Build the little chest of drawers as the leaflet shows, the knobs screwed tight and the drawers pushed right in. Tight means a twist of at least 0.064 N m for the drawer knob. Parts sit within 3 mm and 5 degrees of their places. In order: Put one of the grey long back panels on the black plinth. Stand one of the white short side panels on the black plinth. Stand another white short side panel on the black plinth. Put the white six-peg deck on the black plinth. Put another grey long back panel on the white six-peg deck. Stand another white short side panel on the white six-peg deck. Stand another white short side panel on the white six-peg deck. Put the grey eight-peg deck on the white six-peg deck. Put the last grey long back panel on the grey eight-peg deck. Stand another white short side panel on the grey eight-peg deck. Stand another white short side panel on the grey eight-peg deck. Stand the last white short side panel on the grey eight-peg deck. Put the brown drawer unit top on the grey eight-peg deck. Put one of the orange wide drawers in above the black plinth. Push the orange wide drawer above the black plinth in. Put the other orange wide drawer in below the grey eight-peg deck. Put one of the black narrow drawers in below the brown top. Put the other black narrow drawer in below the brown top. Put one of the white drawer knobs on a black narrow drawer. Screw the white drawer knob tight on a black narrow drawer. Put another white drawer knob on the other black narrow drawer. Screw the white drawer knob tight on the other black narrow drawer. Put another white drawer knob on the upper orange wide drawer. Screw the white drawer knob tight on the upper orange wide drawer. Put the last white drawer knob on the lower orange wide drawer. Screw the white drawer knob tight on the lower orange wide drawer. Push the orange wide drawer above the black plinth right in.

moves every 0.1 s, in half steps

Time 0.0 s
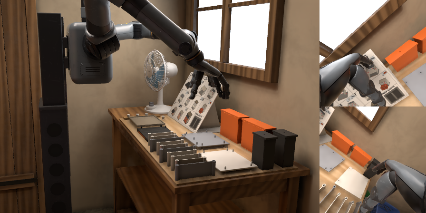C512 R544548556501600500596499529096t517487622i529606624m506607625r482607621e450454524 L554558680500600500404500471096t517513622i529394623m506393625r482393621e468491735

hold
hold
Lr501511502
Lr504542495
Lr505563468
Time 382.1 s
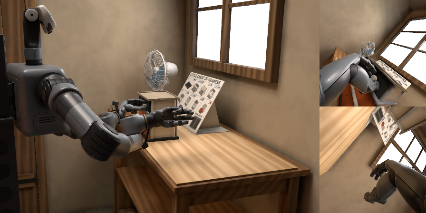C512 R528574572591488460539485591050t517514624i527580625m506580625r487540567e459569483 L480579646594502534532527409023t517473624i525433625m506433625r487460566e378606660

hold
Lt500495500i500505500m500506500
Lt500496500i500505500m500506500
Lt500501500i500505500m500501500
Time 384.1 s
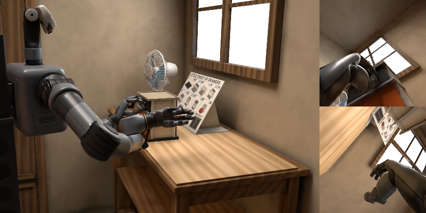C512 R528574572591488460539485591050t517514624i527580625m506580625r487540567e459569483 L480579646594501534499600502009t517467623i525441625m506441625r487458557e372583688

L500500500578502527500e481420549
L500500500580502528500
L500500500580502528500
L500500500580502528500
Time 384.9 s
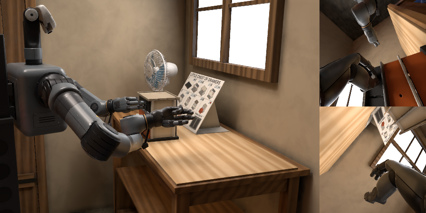C512 R527574572591488460539485591050t517514624i527580625m506580625r487540567e459569483 L481578646594499534468527591008t520467624i525441624m506443624r486457556e363551702

L500502502579500530500e499434506
L500500500578502529500t495485495i499509497
L500500498578502527500t493486495
L500504500569500523500
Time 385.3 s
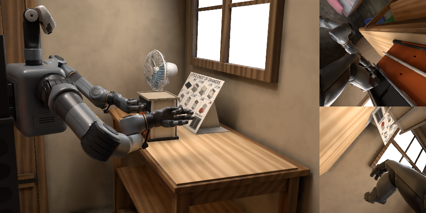C512 R527574572591488460539485591050t517514624i527580625m506580625r487540567e459570483 L481578646594499533468474591007t523465623i525440625m506444624r486457556e365534702

L500506502553500518500
L499504504534498514500t491486495i499512496m500502499
L499506504515498507500
hold
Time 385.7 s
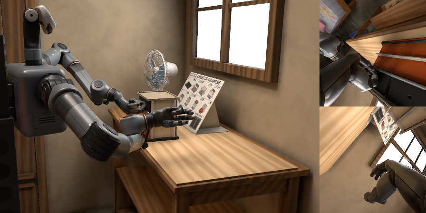C512 R527574571591488460539485591050t517514624i527580625m506580625r487540567e459570483 L481578645595499532473442577006t515466623i525438625m506447623r486457556e370522699

Lt500486495
Lt504486496i499514496m500502500
Lt502493498i500506498m500501500
Lt499500500i500499500m500499500
Lt500501500i500498500m500498500
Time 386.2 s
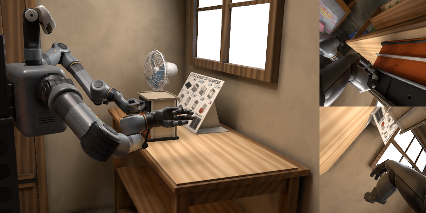C512 R527574571591488460539485591050t517514624i527580625m506580625r487540567e459570483 L481578645595499532473441576006t512466623i525439625m506449623r486457556e371521698

Lt500501500i500498500m500497500
Lt500501500i500498500m500496500
Lt500501499i500496500m500495500
Lt503508500i501493500m500485501r500502504
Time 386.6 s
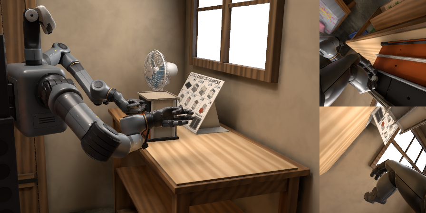C512 R527574571591488460539485591050t517514624i527580625m506580625r487540567e459570483 L480578645595499532474441576013t511470623i525436625m506444623r486457556e371521699

Lt506511500i501490499m500482501r500503506
Lt505509500i501489499m500488501r500502507
Lt503502500i501488500m500496501r500500506
Li501488501
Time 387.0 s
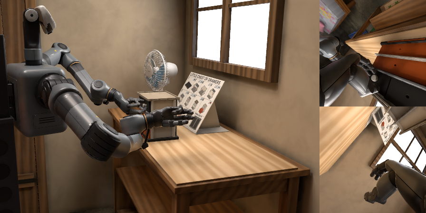C512 R527574572591488460538485591050t517514624i527580625m506580625r487540567e459570483 L481578646595499532473441576032t516479623i525433623m506428624r487460564e370521699

Li501488502r500500502
Li501487502r500500501
Li501487502
Li501486502
L498506498
L483504492i501485502
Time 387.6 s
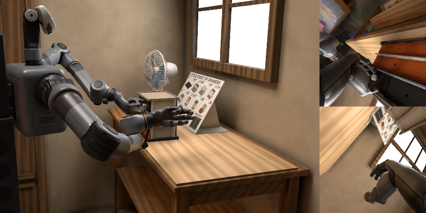C512 R527574572591488460538485591050t517514624i527580625m506580625r487540567e459570483 L480577646595499533473441576032t517478623i526430624m506429625r487460566e370521699

L460504485
L461480500494492499500i501491501
L476444525485480495500i499507500e455474498
L493422543479474493500i499511499
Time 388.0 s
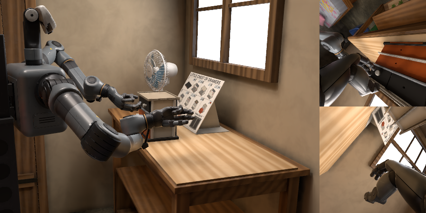C512 R527574571591488460539485591050t517514624i527580625m506580625r487540567e459569483 L473570648591500541465448578036t517478623i526422625m506429625r487460566e363519699

L503416552479470495500
L508420555477470495500
L510428557477470493500
L512440558477472493500i500501500
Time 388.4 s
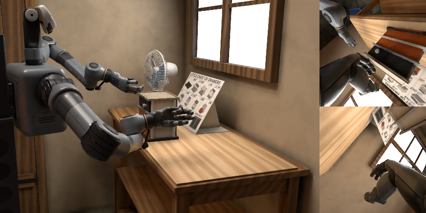C512 R528574571591488460539485591050t517514624i527580625m506580625r487540567e459569483 L474554662580506560446463576033t517478623i526428624m506429625r487460566e354513697

L514450558477472493500
L516460559475472494500
L516466559475472494500e499486494
L516472559475472494500
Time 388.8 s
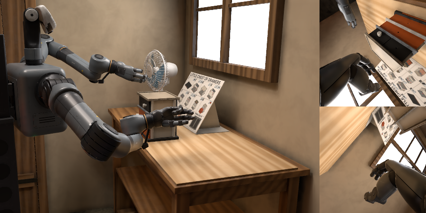C512 R528574572591488460539485591050t517514624i527580625m506580625r487540567e459569483 L477546675567515573430479568033t517478623i526429624m506429625r487460566e352511696

L514476558475472492500
L511482560475472492500
L510488559475472494500
L508492559475472494500
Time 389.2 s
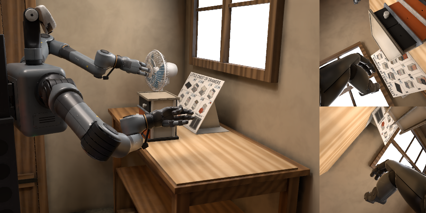C512 R528574572591488460539485591050t517514624i527580625m506580625r487540567e459569483 L479543688551528581416495554033t517478623i526429624m506429625r487460566e353510696

L508494559475474494500
L506498557475474494500
L502500556475474494500
L500502555473474494500e504496499
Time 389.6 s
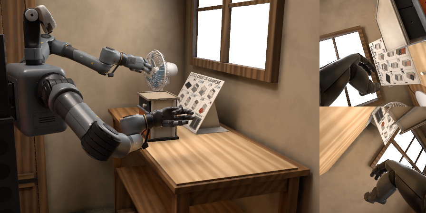C512 R528574572591488460539485591050t517514624i527580625m506580625r487540567e459569483 L479544701536542583407508537033t517478623i526429624m506429625r487460566e355510696

L496504554473474494500e500494498
L494506554475474494500
L492508554475474494500
L490510553473474494500
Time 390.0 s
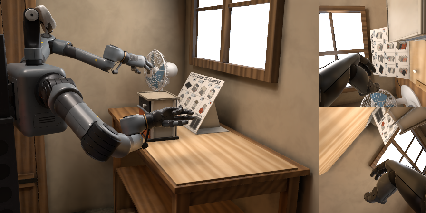C512 R528574572591488460539485591050t517514624i527580625m506580625r487540567e459569483 L478545711524556579403517518033t517478623i526429624m506429625r487460566e355510696

L489514551473476494500
L489516549473476494500
L487520548473474494500
L486526546472474496500
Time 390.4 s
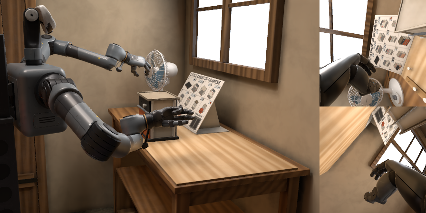C512 R528574572591488460539485591050t517514624i527580625m506580625r487540567e459569483 L475550722513571569403522495033t517478623i526429624m506429625r487460566e355511696

L486528544472476496500
L486532544473476494500e504502501
L485536542473474494500
L485540540472474496500
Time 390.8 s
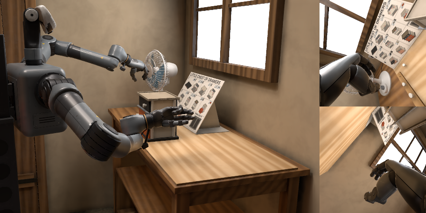C512 R528574572591488460539485591050t517514624i527580625m506580625r487540567e459569483 L471559732503585552408522469033t517478623i526429624m506429625r487460566e356512697

L487546540472476496500
L490552537473476494500
L490560535472476496500
L493566533472476496500
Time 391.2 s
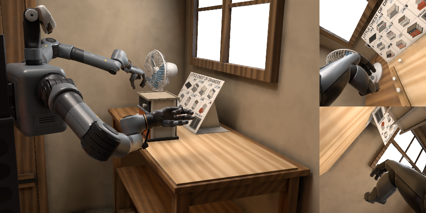C512 R528574572591488460539485591050t517514624i527580625m506580625r487540567e459569483 L468571739498594533416516448033t517478623i526429624m506429625r487460566e359515698

L497574530472476496500e523518505
L498580528472476496500e528518504
L498580528472476496500
L496578528473478494500
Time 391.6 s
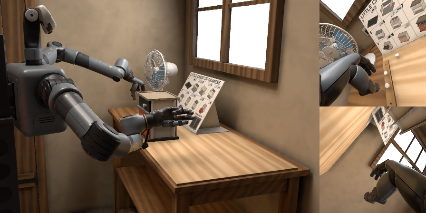C512 R528574572591488460539485591050t517514624i527580625m506580625r487540567e459569483 L467589745497599511427505432033t517478623i526429624m506429625r487460566e365520699

L496576526475480494500
L498566518482484496500
L500554508492492498500
L500532502
